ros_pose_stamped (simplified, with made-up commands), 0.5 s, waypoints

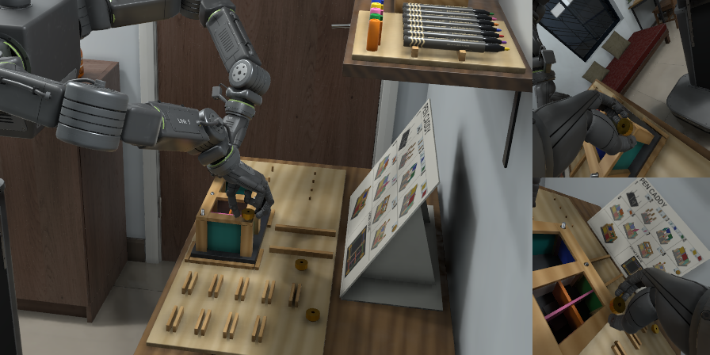R 531 -88 120, -2 -1 -100, 94 33 -2, 29, tips 12 19 104, 20 60 105, 5 60 105, -8 34 48, -18 33 44. L 445 94 120, 0 3 -100, 31 95 3, 30, tips 15 -18 104, 21 -61 105, 5 -61 106, -8 -34 50, -18 -33 45. Base. Camera 726 -1442 868, -11 89 -44, 99 14 4
right_pose: {position: {x: 0.5305, y: -0.0885, z: 0.1202}, orientation: {x: -0.579, y: -0.816, z: 0.011, w: 0.003}}
right_gripper: {position: 0.0290}
right_thumb: {thumb_x: 0.0116, thumb_y: 0.0187, thumb_z: 0.1036}
right_index: {index_x: 0.0202, index_y: 0.0604, index_z: 0.1054}
right_middle: {middle_x: 0.0052, middle_y: 0.0603, middle_z: 0.1052}
right_ring: {ring_x: -0.0076, ring_y: 0.0335, ring_z: 0.0483}
right_little: {little_x: -0.0180, little_y: 0.0331, little_z: 0.0437}
left_pose: {position: {x: 0.4450, y: 0.0937, z: 0.1201}, orientation: {x: -0.159, y: -0.987, z: -0.015, w: 0.002}}
left_gripper: {position: 0.0302}
left_thumb: {thumb_x: 0.0145, thumb_y: -0.0181, thumb_z: 0.1042}
left_index: {index_x: 0.0207, index_y: -0.0612, index_z: 0.1054}
left_middle: {middle_x: 0.0047, middle_y: -0.0607, middle_z: 0.1056}
left_ring: {ring_x: -0.0078, ring_y: -0.0338, ring_z: 0.0503}
left_little: {little_x: -0.0183, little_y: -0.0334, little_z: 0.0450}
base: {forward: 0.0000, left: 0.0000, turn_left: 0.000}

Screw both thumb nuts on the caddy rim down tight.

right_pose: {position: {x: 0.5324, y: -0.0886, z: 0.1225}, orientation: {x: -0.313, y: -0.950, z: 0.001, w: 0.002}}
right_gripper: {position: 0.0314}
right_thumb: {thumb_x: 0.0126, thumb_y: 0.0171, thumb_z: 0.1044}
right_index: {index_x: 0.0202, index_y: 0.0611, index_z: 0.1054}
right_middle: {middle_x: 0.0052, middle_y: 0.0610, middle_z: 0.1052}
right_ring: {ring_x: -0.0086, ring_y: 0.0335, ring_z: 0.0531}
right_little: {little_x: -0.0181, little_y: 0.0331, little_z: 0.0488}
left_pose: {position: {x: 0.4438, y: 0.0926, z: 0.1225}, orientation: {x: 0.163, y: -0.987, z: -0.003, w: 0.004}}
left_gripper: {position: 0.0320}
left_thumb: {thumb_x: 0.0133, thumb_y: -0.0178, thumb_z: 0.1042}
left_index: {index_x: 0.0200, index_y: -0.0619, index_z: 0.1046}
left_middle: {middle_x: 0.0057, middle_y: -0.0617, middle_z: 0.1056}
left_ring: {ring_x: -0.0083, ring_y: -0.0330, ring_z: 0.0538}
left_little: {little_x: -0.0173, little_y: -0.0324, little_z: 0.0490}
